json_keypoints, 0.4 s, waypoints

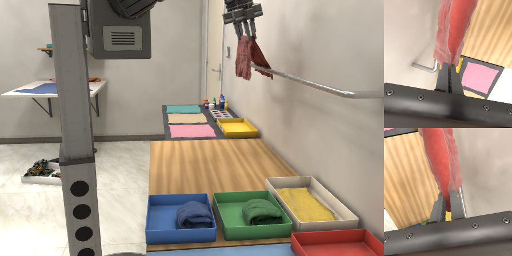R 592 -2 532, 30 2 -95, 93 -24 29, 11. L 640 181 531, 26 -11 -96, -93 25 -28, 2. Base. Camera -106 -1198 537, 33 90 -28, 94 -34 1
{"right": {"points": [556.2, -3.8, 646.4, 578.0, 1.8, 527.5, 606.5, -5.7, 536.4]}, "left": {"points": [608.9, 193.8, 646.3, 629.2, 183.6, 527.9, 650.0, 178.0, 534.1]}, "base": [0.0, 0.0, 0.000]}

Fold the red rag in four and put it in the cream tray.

{"right": {"points": [494.1, -8.6, 656.4, 517.5, -6.9, 538.0, 540.9, -13.8, 545.3]}, "left": {"points": [551.3, 184.2, 655.7, 572.1, 173.6, 537.6, 591.0, 167.9, 543.2]}}
